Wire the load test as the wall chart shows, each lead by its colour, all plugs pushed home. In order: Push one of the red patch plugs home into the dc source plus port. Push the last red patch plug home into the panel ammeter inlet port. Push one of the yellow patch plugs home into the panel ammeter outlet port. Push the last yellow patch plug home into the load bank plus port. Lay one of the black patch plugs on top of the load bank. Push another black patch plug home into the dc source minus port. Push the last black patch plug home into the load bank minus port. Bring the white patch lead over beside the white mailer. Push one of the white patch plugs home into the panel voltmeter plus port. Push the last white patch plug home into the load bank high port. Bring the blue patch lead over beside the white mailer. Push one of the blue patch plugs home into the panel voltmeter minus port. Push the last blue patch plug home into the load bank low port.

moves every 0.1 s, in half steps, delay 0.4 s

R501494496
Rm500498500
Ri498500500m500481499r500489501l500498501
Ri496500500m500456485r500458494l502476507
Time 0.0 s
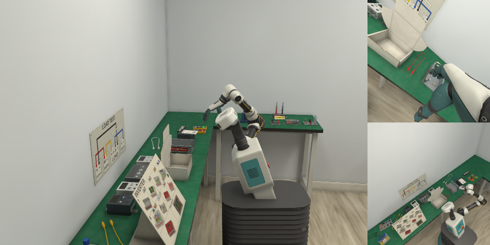C517 R549665781500600500400500508096t515488623i521606624m504606625r487607622l472604602e624675800

Ri495500500m502445462r502437467l506446496
Rm502460457r503450448l507439468
Ri498500500m502483469l505462455
Rl501489465
Rm500499494l500500486
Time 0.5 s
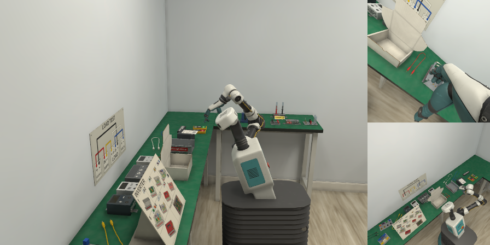C517 R549665781500600500400500508085t515488623i518605624m504572617r487576620l473588608e625674800

Rm500500496r500501495l501500495
R502492497l501501497e491504508
R504484495r500500498l501500498e490500510
R505474496r500500499l500501499e487492513
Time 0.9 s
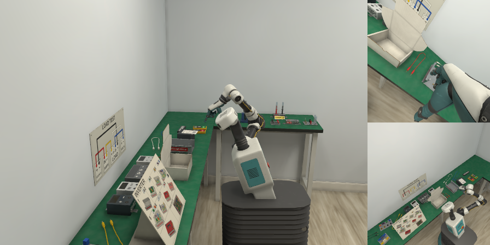C517 R549665781500600500400500508071t515488623i516605624m506544579r490539571l479538566e625674800

R505464496502500501500e482484517
R504458495e475480523
R502450494e472472524
R502444494500500500500e486456515
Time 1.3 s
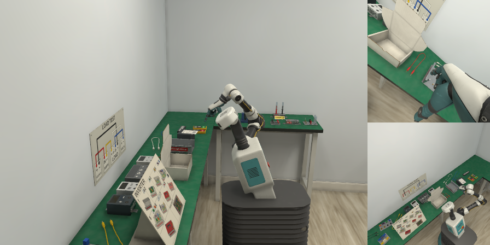C517 R550664781500600500400500507072t515488623i515605624m506544575r490540567l479538560e625674800

R502436494e533422487
R502434494502500501500e548412477
R509434492502500504500e527436491
R515436494500500507500e505462509
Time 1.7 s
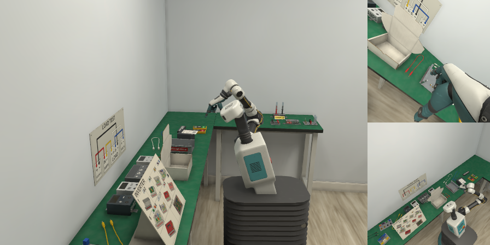C517 R551655781499600500400499507072t515488623i515605624m506544575r490540566l479539560e622668803

R521434496500500507500e513464503
R524432495501500508500e522458497
R523434493502500507500e516462502
R522440491501500506500e496474515
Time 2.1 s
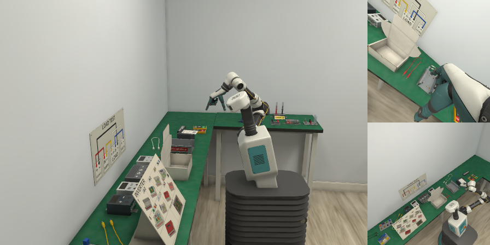C517 R552643780498600501400498507072t515488623i515606624m506544575r490540566l479539560e630652800

R520438493501500506500e503470510
R519438495500500507500e503470510
R519438495501500506500e505468506
R514440495e505460506
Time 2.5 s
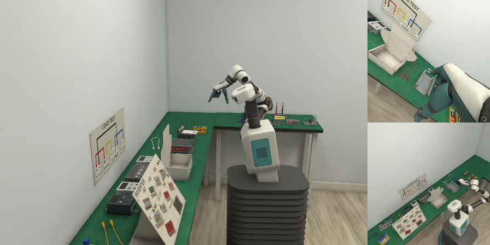C517 R556632780493600501401493507072t515488623i515606624m506544575r490540566l479539560e635643799

R478456499499500494500e492440507
R448480498500500487500e471438515
R434494500499500482500e469432511
R450486499500500487500e471446515
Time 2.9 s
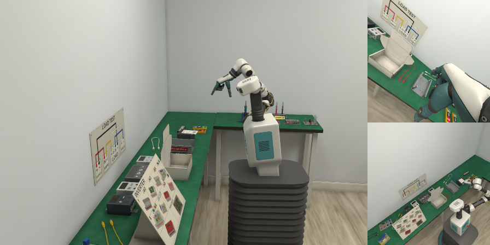C517 R561619780488599501401488507072t515488623i515606624m506544575r490540566l479539560e637636800

R474470498499502494500e481454511
R491458495e496454505
R498456496500500500500e499458504
R498456496e495464506
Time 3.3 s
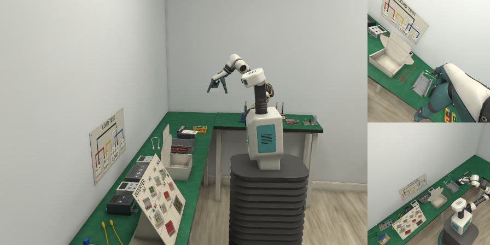C517 R552615781498600500400498507072t515488623i515606624m506544575r490540566l479539560e636622801

R495456496e499460504
R494456495501500498500e503454500
R496452495e506448499
R496452495e496458505
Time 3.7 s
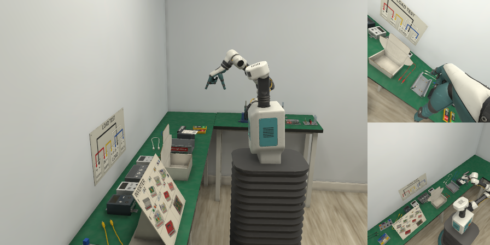C517 R551609781499600500400499508072t515488623i515606624m506544575r490540566l479539560e635610801

R495450496e496458505
R495450496e496458505
R495454496e487470513
R494462495e465496529
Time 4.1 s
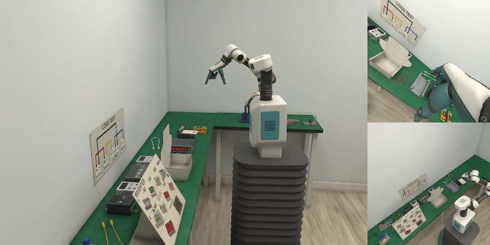C517 R551600781500600500400500508072t515488623i515606624m506544575r490540566l479539560e637599800

R494470495e359590568
R492478497e286628565
R490488497e331596536
Re411546510
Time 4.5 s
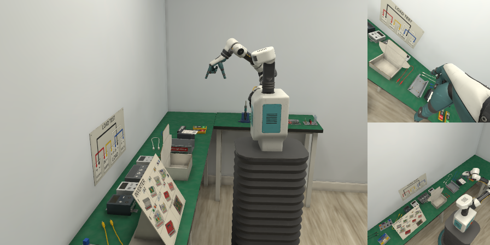C517 R551592781500600500400500508072t515488623i515606624m506544575r490540566l479539560e638590800

hold
hold
hold
hold
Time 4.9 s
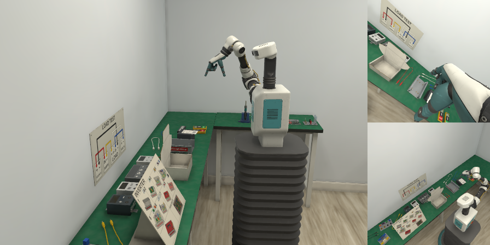C517 R550589781499600500400499507072t515488623i515606624m506544575r490540566l479539560e612604810

R463502492490488500500t500508502i500493502
R428510485482476501500t500512501i500489501
R398524485476468505500t500512501i500487501
R385536485477464507500t500510498i500488495
